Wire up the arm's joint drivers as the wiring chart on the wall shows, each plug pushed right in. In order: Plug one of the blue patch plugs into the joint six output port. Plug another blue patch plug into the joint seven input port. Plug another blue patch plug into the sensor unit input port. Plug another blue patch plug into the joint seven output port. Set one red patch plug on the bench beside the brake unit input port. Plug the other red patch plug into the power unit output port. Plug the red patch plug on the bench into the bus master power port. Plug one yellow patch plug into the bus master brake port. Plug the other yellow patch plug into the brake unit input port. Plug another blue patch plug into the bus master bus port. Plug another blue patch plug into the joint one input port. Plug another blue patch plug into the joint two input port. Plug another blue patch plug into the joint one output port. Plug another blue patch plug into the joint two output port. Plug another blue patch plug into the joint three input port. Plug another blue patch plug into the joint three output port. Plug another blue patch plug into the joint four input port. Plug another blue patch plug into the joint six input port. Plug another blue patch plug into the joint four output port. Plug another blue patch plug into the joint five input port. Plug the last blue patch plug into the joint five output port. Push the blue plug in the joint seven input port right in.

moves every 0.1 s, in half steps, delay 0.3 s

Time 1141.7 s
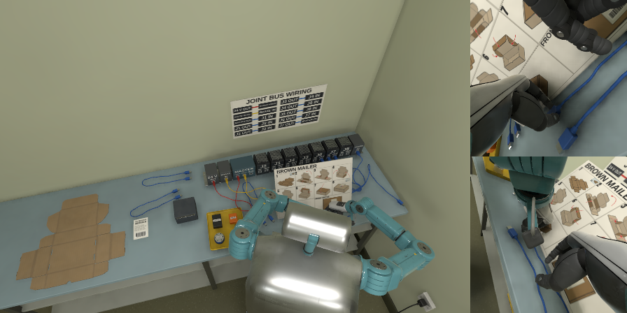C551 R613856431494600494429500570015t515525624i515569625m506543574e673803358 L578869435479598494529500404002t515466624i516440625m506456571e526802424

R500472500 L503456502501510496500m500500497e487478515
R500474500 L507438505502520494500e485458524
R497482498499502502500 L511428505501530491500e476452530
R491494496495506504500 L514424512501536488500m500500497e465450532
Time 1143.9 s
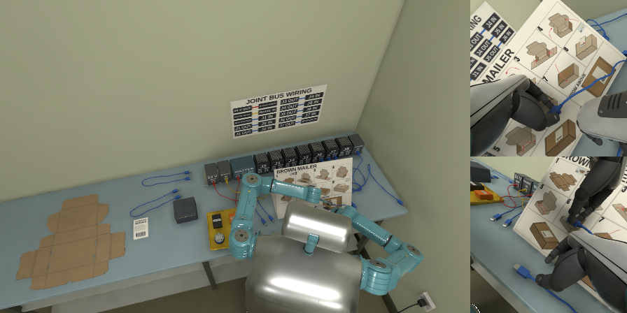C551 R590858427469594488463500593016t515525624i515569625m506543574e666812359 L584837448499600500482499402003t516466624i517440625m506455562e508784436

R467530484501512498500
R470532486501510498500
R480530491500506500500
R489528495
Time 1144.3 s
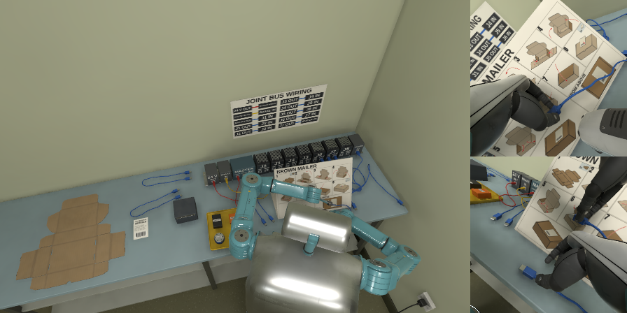C551 R586861425468594489468500595016t515525624i515569625m506543574e664815358 L584837448499600500482499402003t516466624i517440625m506455562e508784436

R497524498
R500516500
R502510501
R502506501
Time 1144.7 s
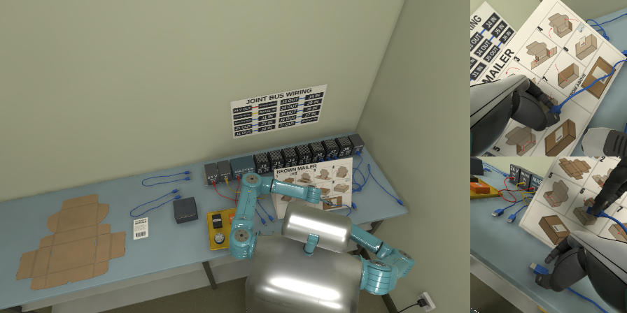C551 R582868423468594490471500596016t515525624i515569625m506543574e660821357 L584837448499600500482499402003t516466624i517440625m506455562e508784436

R500502500
Lt504483494
hold
Rt500502500i500498500
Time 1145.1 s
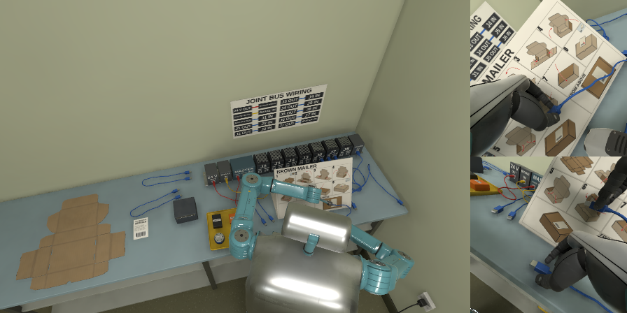C551 R583870423468594491471500596016t515525624i515569625m506543574e660821356 L584837448499600500482499402003t516466624i517440625m506455562e508784436

Rt500505500i500496500
hold
Ri500496500 Lt501484494
Rt499503500i500496500
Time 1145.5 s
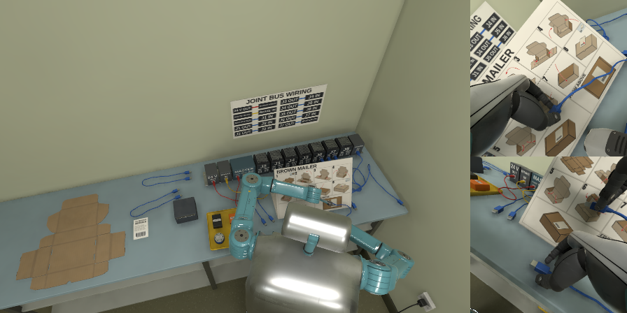C551 R583870423468594491471500596015t515526624i515568625m506543574e660821356 L584837448499600500482499402003t518466624i517440625m506455562e508784436

Rt499503500i500496500
Rt500503500i501496500
Rt500503500i500496500
Rt500501500i500498500
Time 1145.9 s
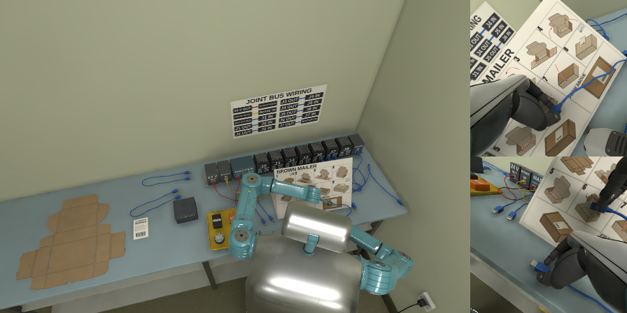C551 R583870423468594491471500596007t515531624i515563625m506543574e660821356 L584837448499600500482499402003t518465624i517440625m506455562e508784436

Rt501505498i501494498m500500499
Rt501512496i502488496m500500497
Rt502518494i503483494
Rm500500497 L500498500
R500494500i503484494m500500497 L500492500
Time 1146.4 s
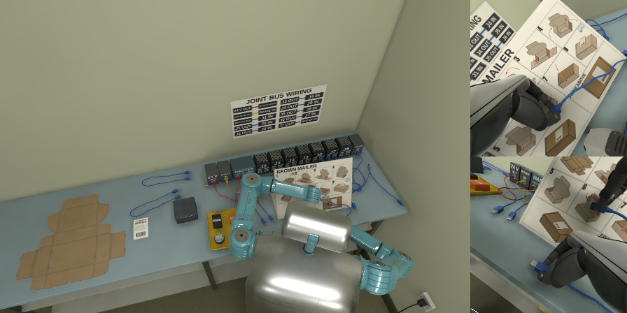C551 R583870423468594491471500596004t515533624i516560625m506543574e660821356 L584837448499600500482499402003t518465624i517440625m506455562e508784436

R500484500m500500497 L500486500t500484495
R500472500m500500497 L500474500
R500462500m500500497 L500462500
R504450501500504500500 L500450500500502500500e497468505
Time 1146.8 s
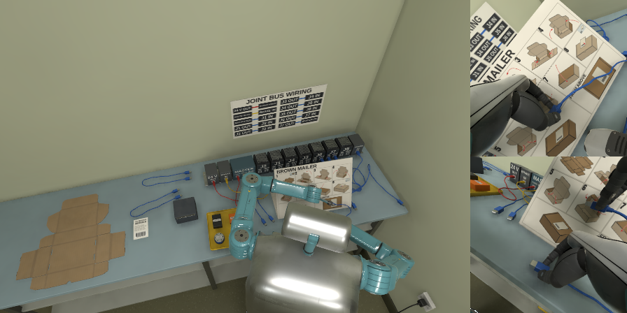C551 R583869423468594491471500596002t515534624i516559625m507544570e660821356 L584836448499600500482499402003t518465624i517440625m506455562e508784436

R509442501498508499500m500500497 L500442497500508503500
R519432504498518499500 L497430493501516506500
R531424505500530500500m500500497e517476504 L498418489501526508500
R546416508500542500500 L497406483504540512500
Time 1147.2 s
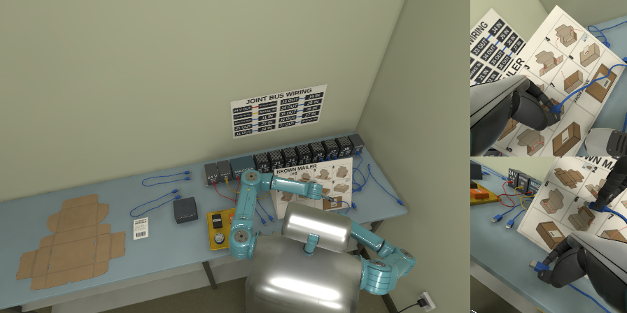C551 R583860423468594491473500596002t515534624i517559625m507544567e662819357 L584827448499600500480500402003t517466624i517440625m506455562e508779436

R558410512500552500500 L495398479507548515500
R562408512500560500500t503517494m500501499 L493394478508552516500
R562406512500562500500 L493394475510554514500e480430493
R556414510498556499500 L493402478511550513500e483440493
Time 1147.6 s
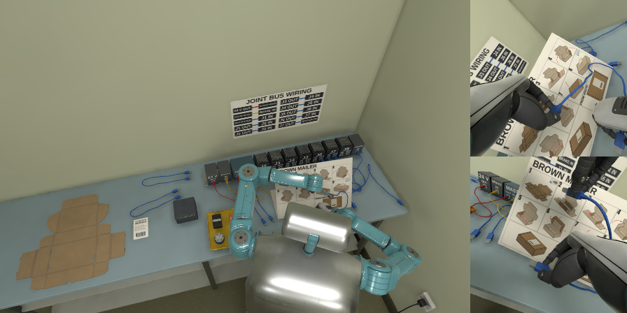C551 R591843425467594499498500600002t515534624i517559625m507544564e665814358 L583808445491600504458500409003t517466624i517440625m506455562e506769437

R549428510498546499500e496486529 L493416483509542511500e486454492
R536448508498534499500e496474529 L496440488507532507500
R524468505498522499500 L499462492504520505500
R510486503498512499500 L498484496500510503500
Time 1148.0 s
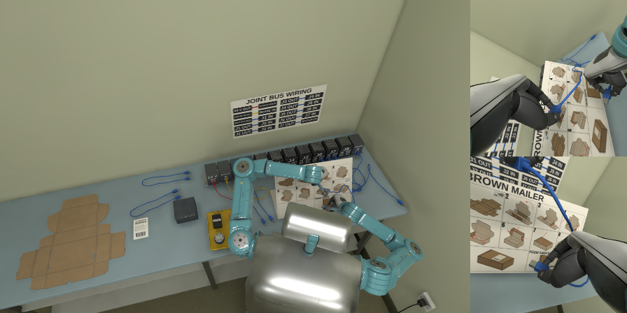C551 R604824428469594513540500592003t515534624i517559625m507545563e666810363 L582787441485598516427500431003t517466624i517440625m506455562e502755436

hold
hold
R500500500 L500500500
hold
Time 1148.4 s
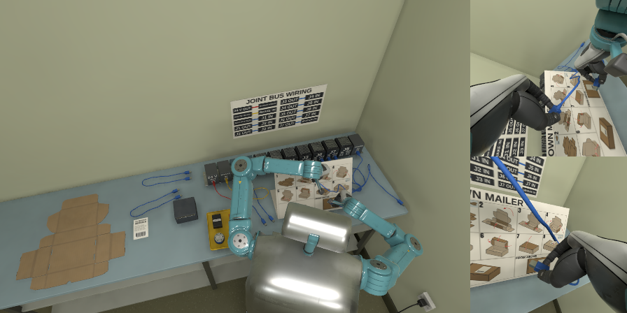C551 R608818429471594517553501585003t515534624i517559625m507545563e666806367 L581779439484597521419499442003t517466624i517440625m506455562e501751435

hold
hold
hold
hold
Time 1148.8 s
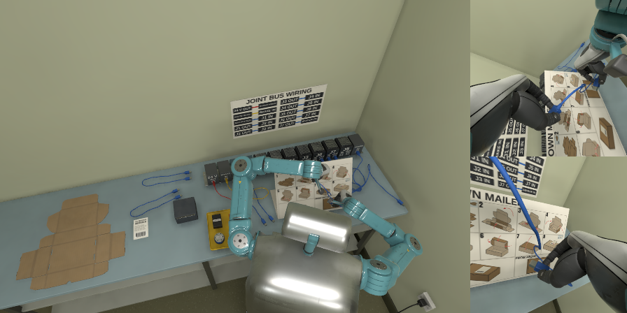C551 R608818429472594517553501585003t515534624i517559625m507545563e665806367 L581779439484597520419499441003t517466624i517440625m506455562e501751435

B500505503
B499517511
B497531521
B496544530
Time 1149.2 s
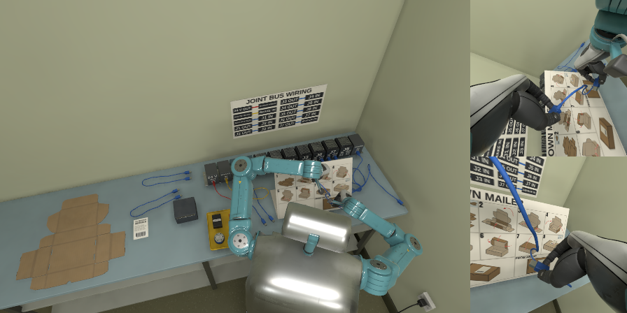C551 R608818429472594517552501585003t515534624i517559625m507545563e665806367 L581779439484597520419499441003t517466624i517440625m506455562e501751435

R493498500501500498500 B495552536
B494555538
B494553536
B496546531
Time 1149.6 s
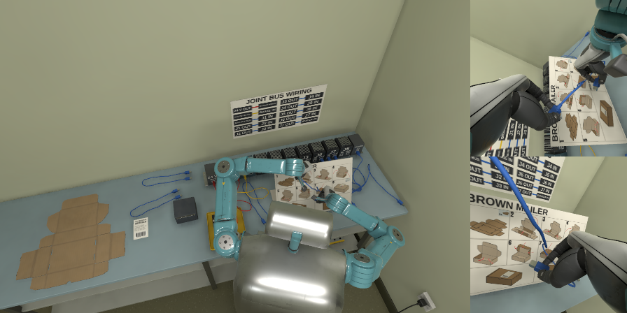C551 R586818436470594515546501589003t515534624i517559625m507545563e651806376 L558779444483597519424499435003t517466624i517440625m506455562e483751434

B497534524
B498519514
B500508506
Lt500484494 B502511508
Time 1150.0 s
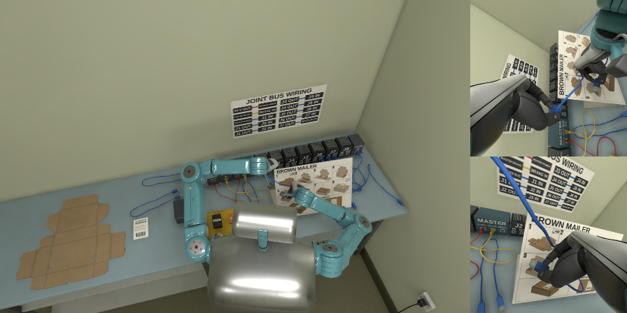C551 R552817443470595512537500593003t515534624i517559625m507545563e622806391 L523779448481597517431500428003t517466624i517440625m506455562e448751430

B503524517
B504540527
B505551534
B506556537
